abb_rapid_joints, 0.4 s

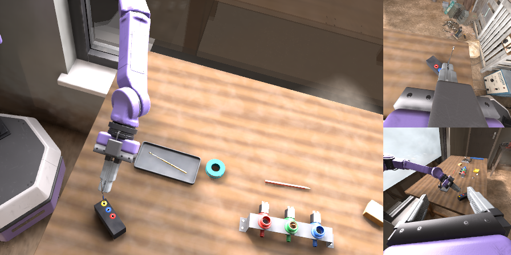R joints 141 70 56 143 81 19 14, 409 -38 330, 47 83 -31, 88 -45 14, 94. L joints 86 60 79 98 118 27 127, 610 154 103, 48 -71 -53, -83 -56 0, 2. Torso joints 662. Camera 1015 -63 1102, -35 41 -84, 64 76 11
T_ROB_R: MoveAbsJ [141.4,69.9,56.4,143.4,81.3,18.8,14.4], vmax, fine, tool0;
T_ROB_R: g_MoveTo 94.0;
T_ROB_L: MoveAbsJ [85.7,59.5,78.8,97.6,118.1,27.0,126.8], vmax, fine, tool0;
T_ROB_L: g_MoveTo 2.4;
Set_torso [661.5];

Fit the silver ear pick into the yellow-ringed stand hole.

T_ROB_L: MoveAbsJ [84.9,59.3,79.2,97.3,118.7,26.8,126.0], vmax, fine, tool0;
T_ROB_L: g_MoveTo 0.4;
